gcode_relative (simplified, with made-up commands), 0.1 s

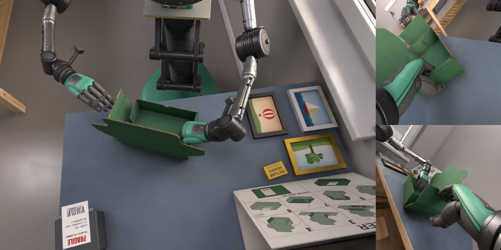R 511 -196 920, 34 57 -75, 38 64 67, 61, tips 15 9 124, 21 87 125, 4 84 125, -12 85 122, -27 87 109. L 586 103 841, 0 -6 -100, 19 98 -6, 5, tips 18 -35 124, 20 -55 123, 5 -55 123, -12 -55 120, -27 -57 109. Base. Camera 881 112 1626, -40 -3 -92, -8 100 0

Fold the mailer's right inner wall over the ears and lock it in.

T1 G91 G1 X2.8 Y12.0 Z2.4 A0.0 B0.1 C0.8 S61.7
T1 M100 (index) -0.3 -1.2 -0.5
T2 G91 G1 X0.2 Y0.3 Z-0.1 A0.0 B0.0 C0.0 S0.0
